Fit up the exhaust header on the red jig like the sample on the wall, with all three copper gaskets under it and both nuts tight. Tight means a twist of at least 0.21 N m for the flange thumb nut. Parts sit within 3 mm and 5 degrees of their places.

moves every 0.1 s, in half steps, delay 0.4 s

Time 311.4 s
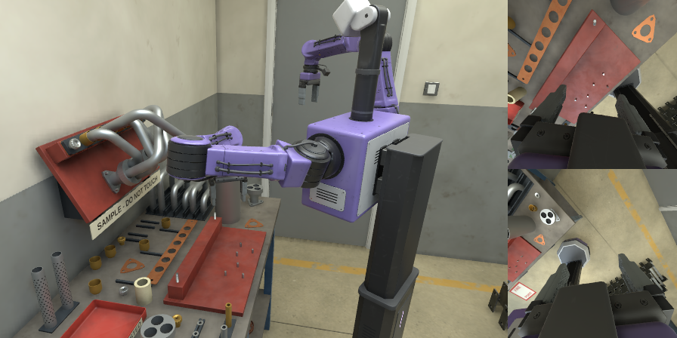C521 R563570633500600500566500575094e604505560 L481634511500600500595500532094e465565429

L407564503509510509500
L390576505512522516500
L379580504512532516500e502544485
L375584504507538516500
L375586502502542508500
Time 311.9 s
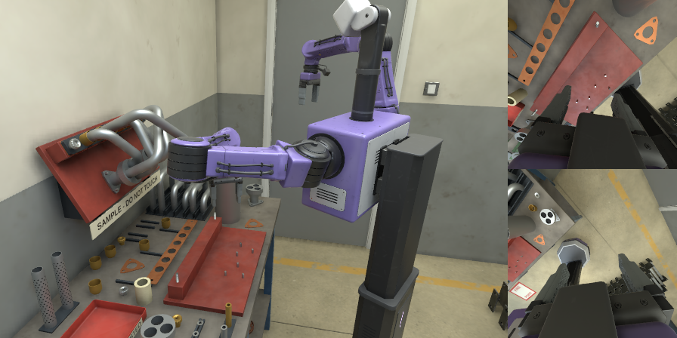C521 R563570633500600500566500575094e604505560 L478636511499600501595500532062e465567429

L378588501495544502500
L381588501489546494500
L386588499487544491500
L402580499490536490500
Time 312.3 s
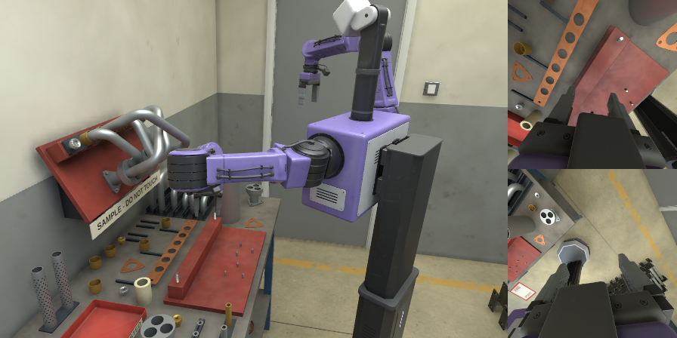C521 R563570633500600500566500575094e604505560 L463646512494600506598505521062e465572427

L422568500492526493500
L452546501
L474524502498508499500
L490510501e501512507
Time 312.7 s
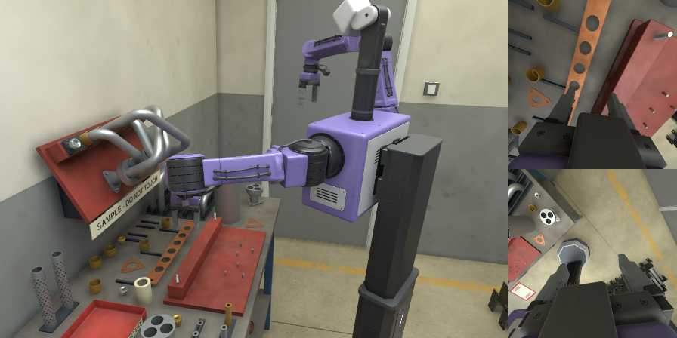C521 R563570633500600500566500575094e604505560 L444660512496600504600505498062e463577435

hold
hold
hold
hold
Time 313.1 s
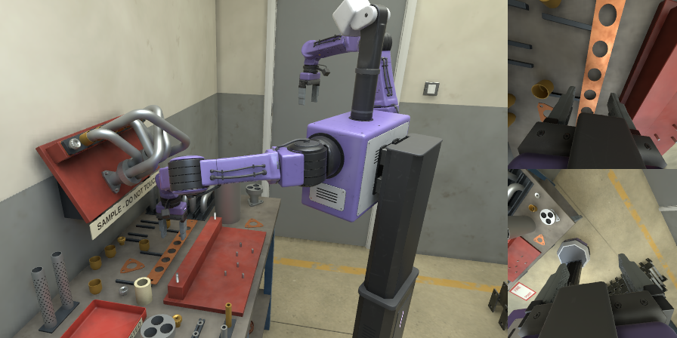C521 R563570633500600500566500575094e604505560 L432671512500600500599500484062e462581442

hold
L502514501
L502528501
L502542501
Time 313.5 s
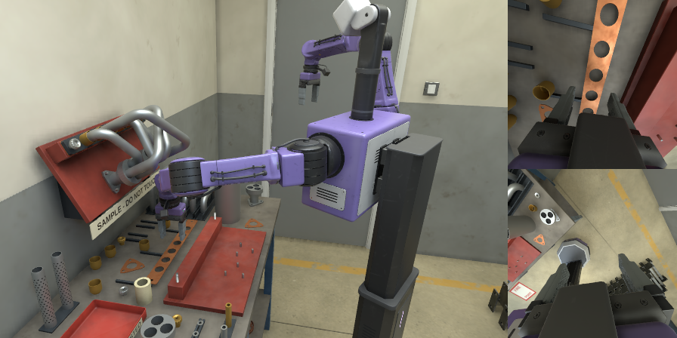C521 R563570633500600500566500575094e604505560 L431671512500600500599500483062e463582442

L502546501
L503548499
L503544499
L503532499
hold
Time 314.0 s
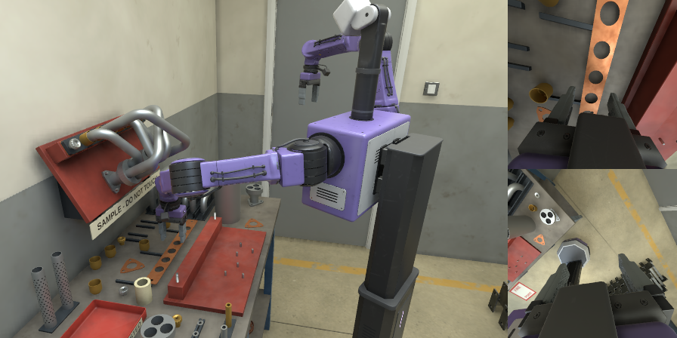C521 R563570633500600500566500575094e604505560 L431674513500600500599500483062e463583444

L502506501502500501500
hold
hold
L500500500500500500460
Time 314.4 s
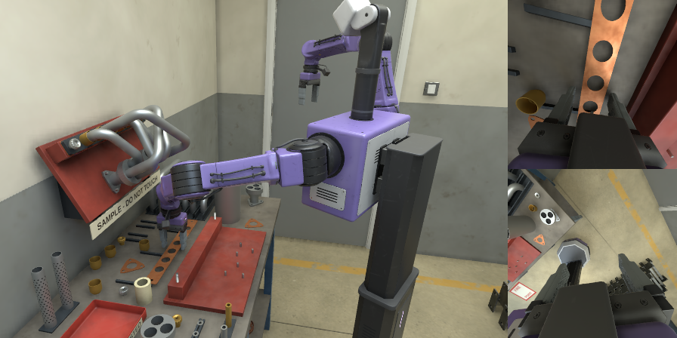C521 R563570633500600500566500575094e604505560 L432681512500600500599500483062e463586446

L500500500500500500460
L500500500500500500460
L500500500500500500490
L500500500500500500490
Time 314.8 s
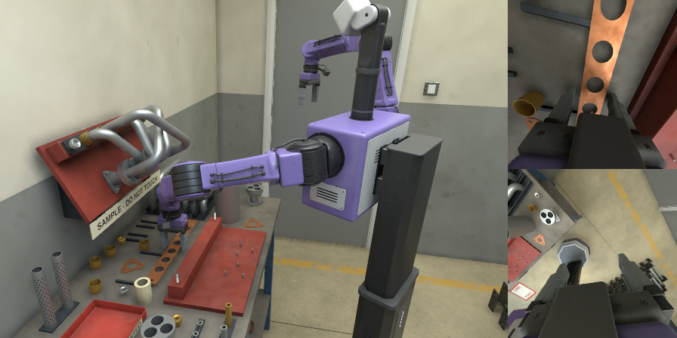C521 R563570633500600500566500575094e604505560 L432682513500600500599500483062e463586446

L500500500500500500490
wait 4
L500480500
L501460498e499486481
L507440495e500478468
L517430489502500501500
L538418473
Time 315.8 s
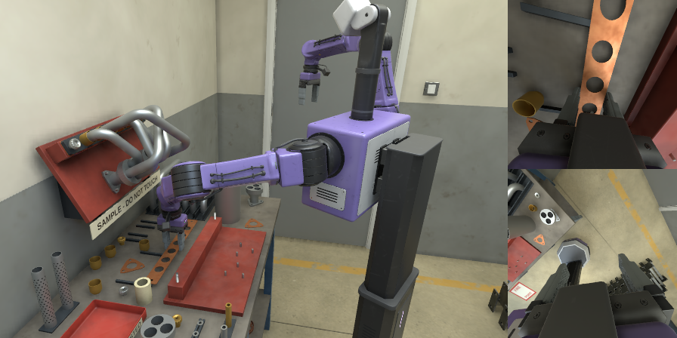C521 R563570633500600500566500575094e604505560 L432682513500600500599500483044e463586446

L556406460504502502500
L574404449
L584410443
L593430439499502497500
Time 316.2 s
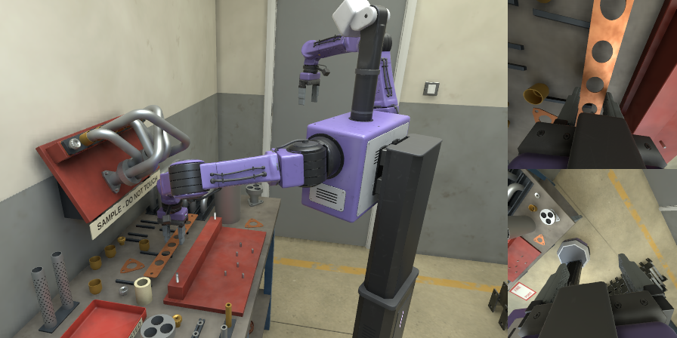C521 R563570633500600500566500575094e604506560 L433675512500600501599500483044e463584442

L596452439497502496500
L580482450
L559504464496502498500
L534514480
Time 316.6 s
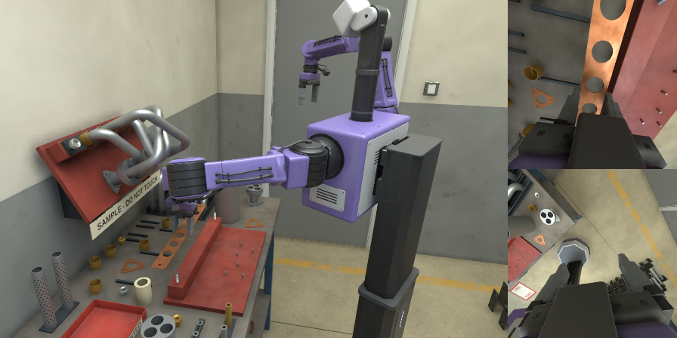C521 R563570633500600500566500575094e604506560 L444660504498600502598502482044e465577428

L516510491
hold
hold
hold
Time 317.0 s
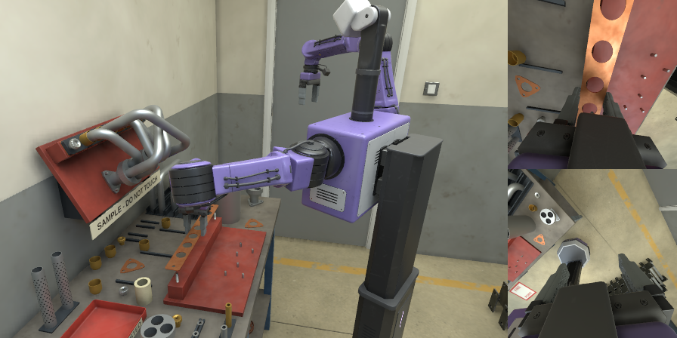C521 R563570633500600500566500575094e604506560 L456657496499600501598501482044e470575417

L503498499
hold
hold
hold
L500500500
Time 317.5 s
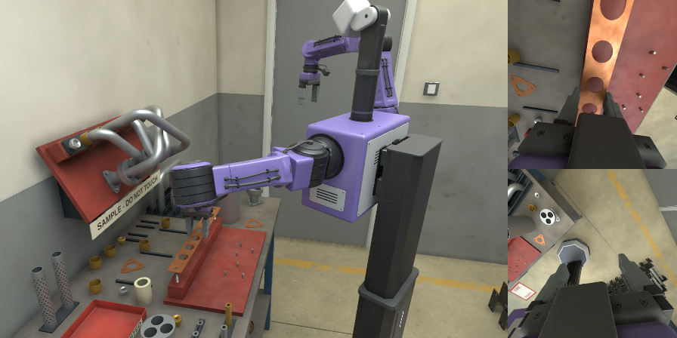C521 R563570633500600500566500575094e604506560 L457658495500600501598500481044e470576417

L502504501
L503510499
L503512499e501508503
L503514499e501512503
L502514501
L502514501
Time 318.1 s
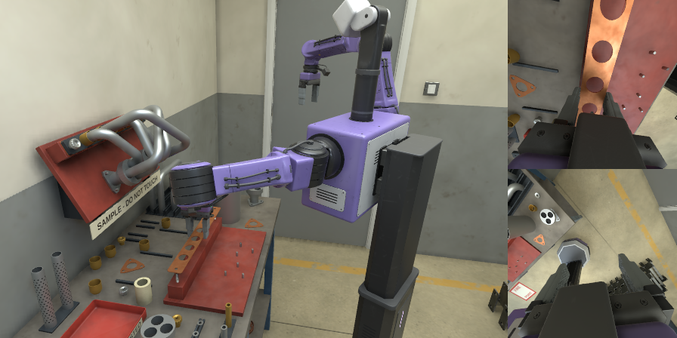C521 R563570633500600500566500575094e604506560 L457658496500600501598500481044e470576417

L500514500
L500512500500498500500
L500512500
L501514498
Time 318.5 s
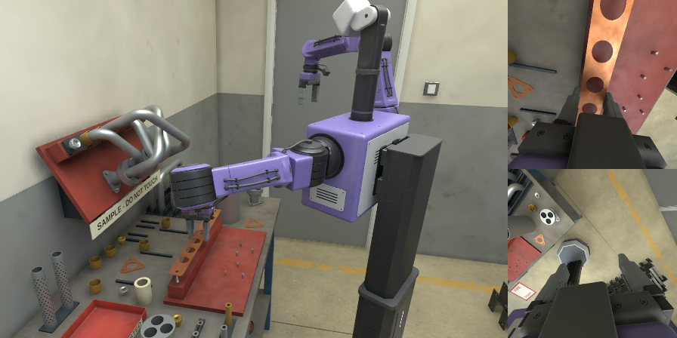C521 R563570633500600500566500575094e604506560 L457661496500600501598500481044e470577417

L501514498
L501514498
L502512501
L502512501
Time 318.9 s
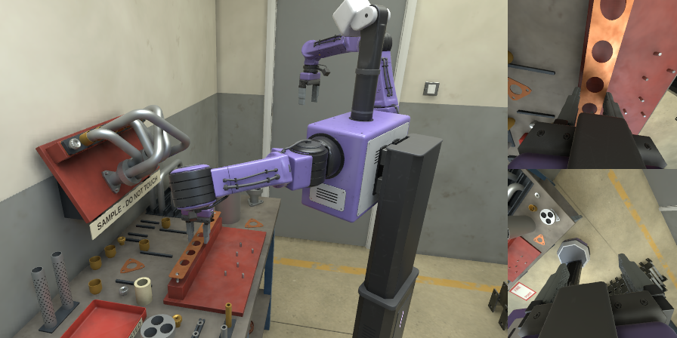C521 R563570633500600500566500575094e604505560 L457663496500600501598500482044e469578418

L502512501
L500514500
L500514500
L500512500
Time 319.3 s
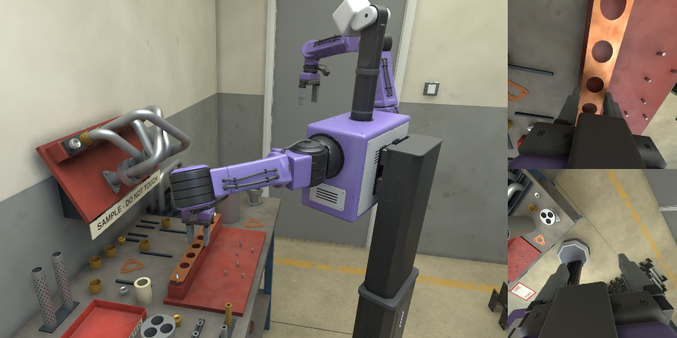C521 R563570633500600500566500575094e604505560 L457665495500600500598500482044e469578418

hold
L500498500
hold
hold
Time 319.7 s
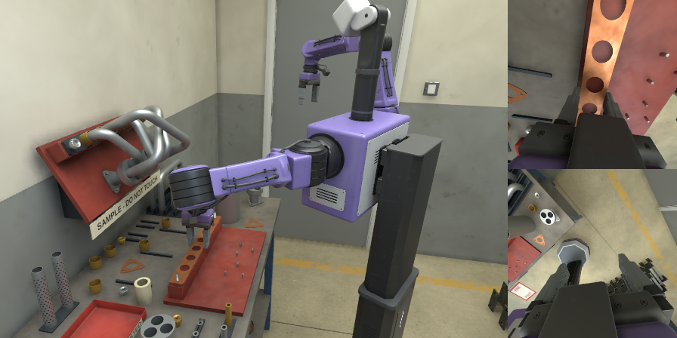C521 R563570633500600500566500575094e604505560 L457668496500600500598500482044e469579419

hold
hold
hold
L502500501500500500514
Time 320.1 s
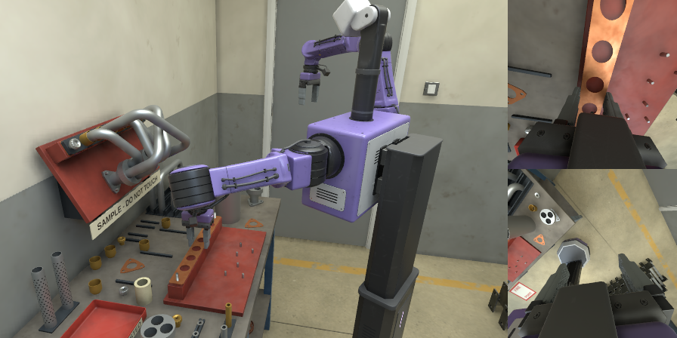C521 R563570633500600500566500575094e604505560 L457668496500600500598500482044e469579419

L502500501500500500508
hold
hold
hold
hold
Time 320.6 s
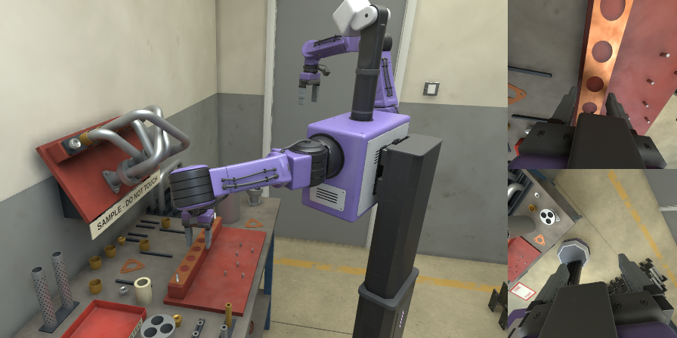C521 R563570633500600500566500575094e604505560 L457668496500600500598500482058e469579419

L500488500
L499476497
L495468488
L488468473501496498500
L474468444501488498500
L460470416501476498500
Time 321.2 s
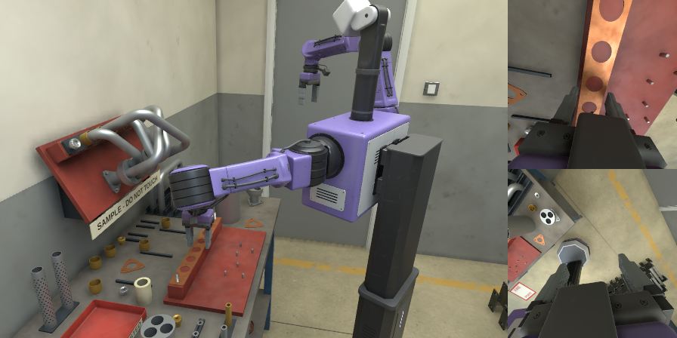C521 R563570633500600500566500575094e604505560 L458667496500600500598500482052e469579419

L448472396502464496500
L445476388503456495500
L445480385501450494500
L446482383501448494500
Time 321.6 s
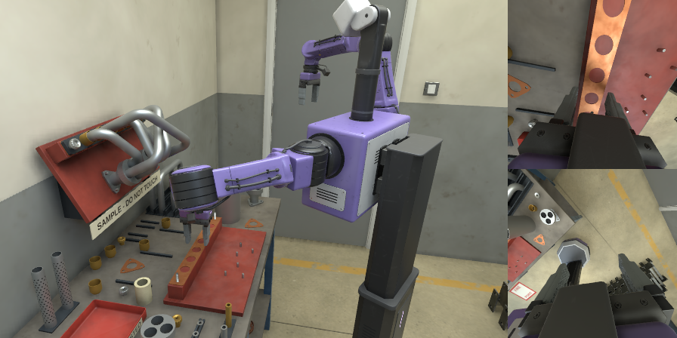C521 R563570633500600500566500575094e604505560 L456663492500600501599500484052e471577415

L446484383501448494500
L446486383501448494500
L447490384501448494500
L447496381499448493500
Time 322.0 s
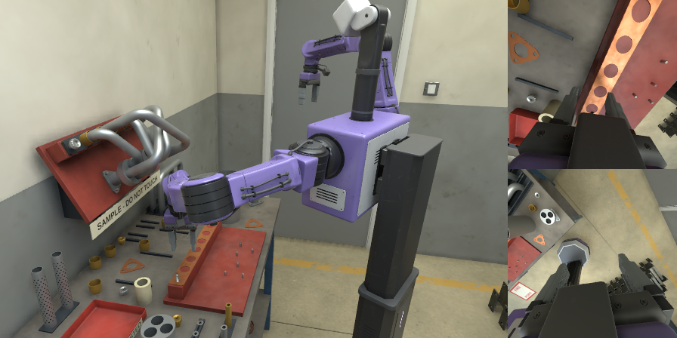C521 R563570633500600500566500575094e604505560 L448658476502600503600498505052e480577402

L448502380498448495500
L450508379497450496500
L450512379496448498500
L450516379496448500500e516494488
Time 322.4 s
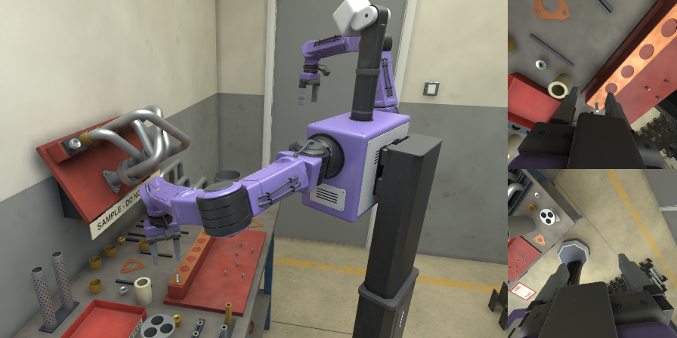C521 R563570633500600500566500575094e604505560 L440656460504600504595495529052e489578394

L450520379495448502500
L451524377495448502500
L450524379494448503500
L453526378494450503500
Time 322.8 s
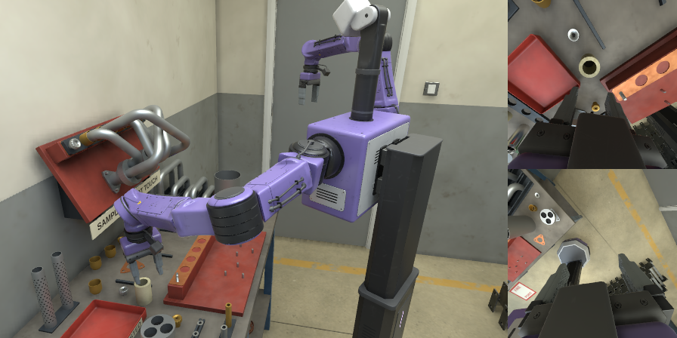C521 R563570633500600500566500575094e604505560 L430657439506600506581492557052e494579390

L452526380493450505500
L452528380493450505500
L450532379493450505500
L452534380495452504500
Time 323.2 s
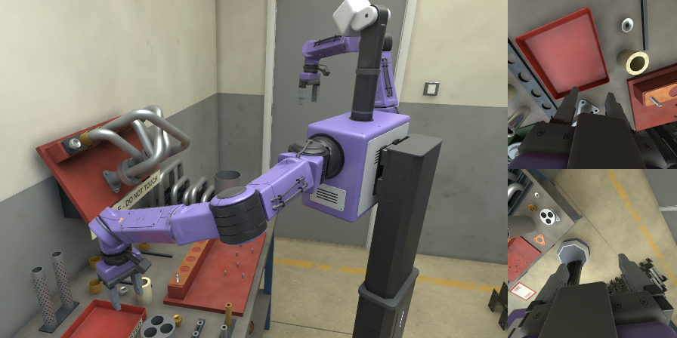C521 R563570633500600500566500575094e604505560 L423660420505600505562494578052e495578389

L456536393495464504500
L464532412496476503500
L475522443
hold
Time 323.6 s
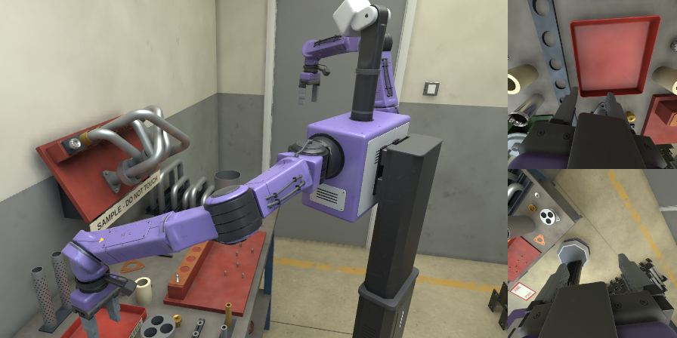C521 R563570633500600500566500575094e604505560 L415665401502600502538497592052e491579392

hold
hold
L498500499499500502500
hold
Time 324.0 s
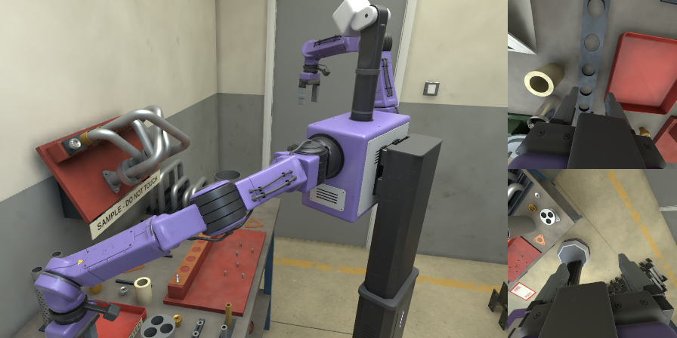C521 R563570633500600500566500575094e604505560 L409670386501600501523499597052e484579398

hold
hold
hold
L500514500500498500500
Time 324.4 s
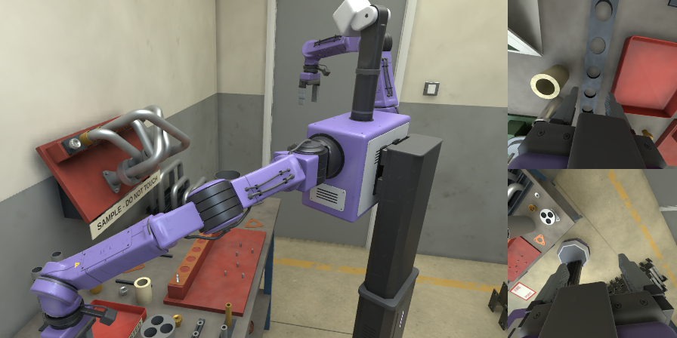C521 R563570633500600500566500575094e604505560 L408671385500600501522499598052e483580399

L500532500
L501546498500496500500
L499552497
L499552497499496502500
L499548497499496502500
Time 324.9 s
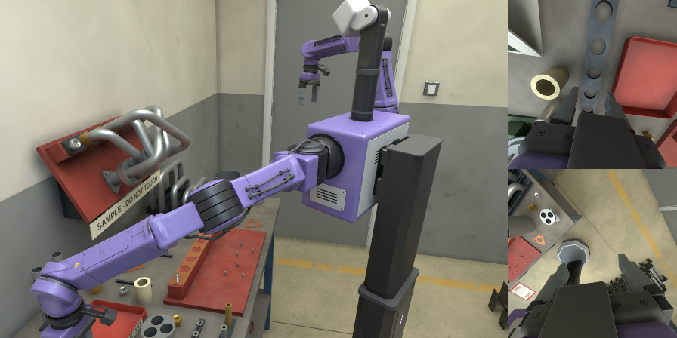C521 R563570633500600500566500575094e604505560 L408671385500600500522500598052e483580399

L501534498
L501520498
hold
hold
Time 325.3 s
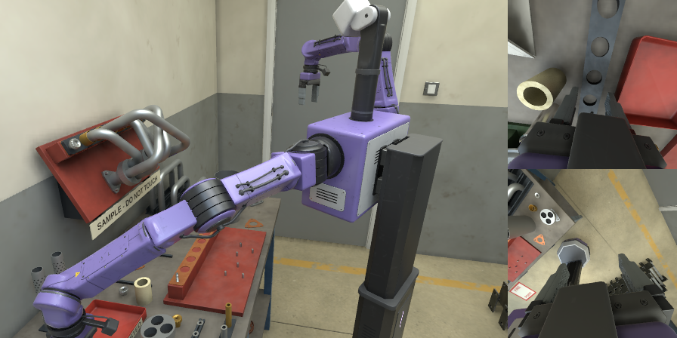C521 R563570633500600500566500575094e604505560 L408679385500600500520500598052e478582404

hold
L500500500500500500460
L500500500500500500460
L500500500500500500460
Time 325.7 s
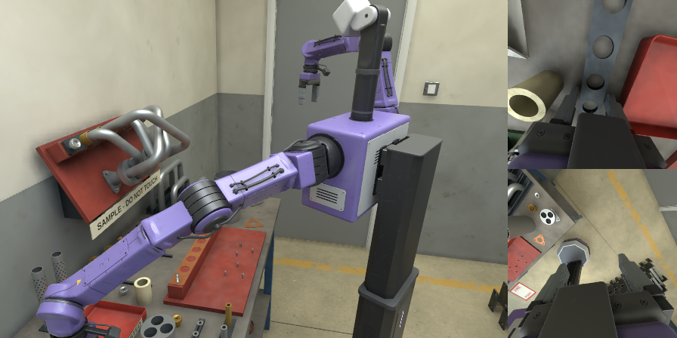C521 R563570633500600500566500575094e604505560 L408683384500600500519500598052e476584407

hold
hold
hold
hold
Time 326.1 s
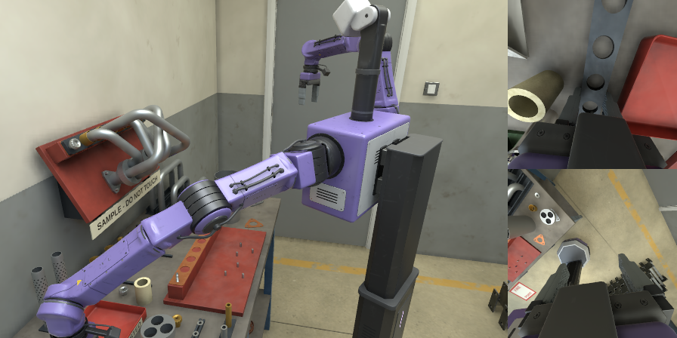C521 R563570633500600500566500575094e604505560 L408683384500600500519500598041e476584407

hold
L500484500
L502464501
L507442504
L518422512500500500500
L540402527503508499500
L557392538503516499500
L570388548503528499500e615498412
